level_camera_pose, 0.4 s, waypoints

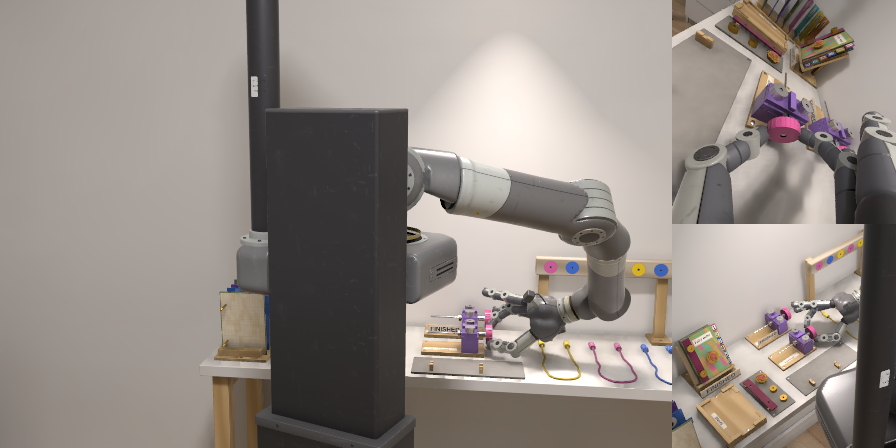R 376 578 1785, -79 43 43, 12 -58 81, 35, tips 0 -31 175, 30 108 171, 0 27 177, -30 95 177. Base. Camera 621, 0 17 99, 100 1 0
R594644696421543543512442581035t500500500i500500500m500500500r500500500 B500500500

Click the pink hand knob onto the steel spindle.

R590644697420542542512443581021t500529489m500456479r500501500 B500500501
